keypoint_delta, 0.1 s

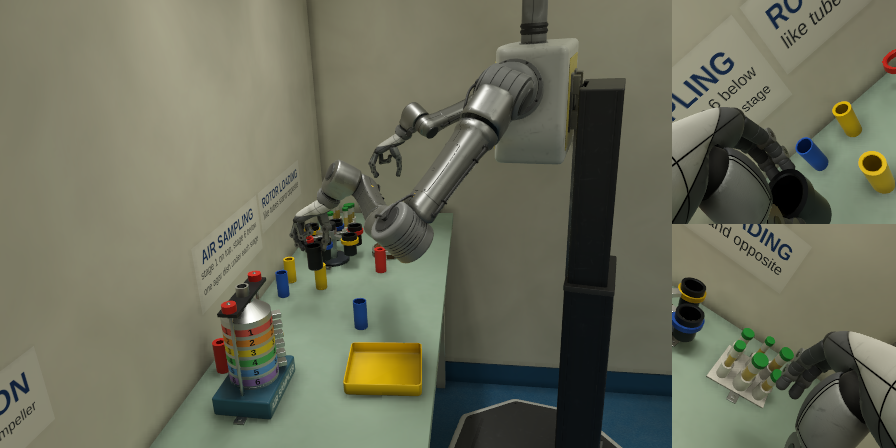R 147 537 2026, 1 100 0, -95 1 30, 64, tips 12 11 134, 26 91 136, 7 91 136, -11 43 71. L -108 587 1489, 0 100 0, 94 -1 -35, 42, tips 14 -21 134, 26 -79 135, 7 -80 136, -12 -47 60. Base. Camera 1589, -3 33 94, 100 8 0

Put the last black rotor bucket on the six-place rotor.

R500500500496501502504500499t500500500i500500500m500500500r500500499 L492495556483500504512499497t499482496i499509499m500510498r500500500 B500500500
